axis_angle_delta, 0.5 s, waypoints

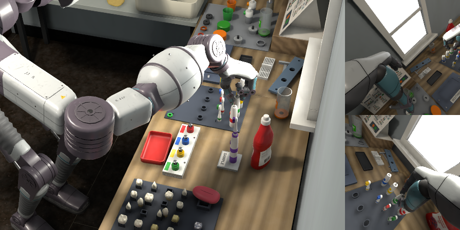R 687 291 81, 0 -1 -100, 67 74 -1, 4, tips 21 39 153, 24 73 154, 9 54 88. L 513 653 318, 0 0 -100, -100 0 0, 119, tips 21 13 152, 30 -130 154, 6 -130 154. Camera 1278 -934 1269, -41 60 -68, 83 55 -2

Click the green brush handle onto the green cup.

right position: 0.0 0.0 1.8; gripper: 0.0; thumb: 0.2 1.8 -0.6; index: 0.3 -1.7 -0.7; middle: 0.0 0.0 -0.7
left position: 0.0 0.0 0.0
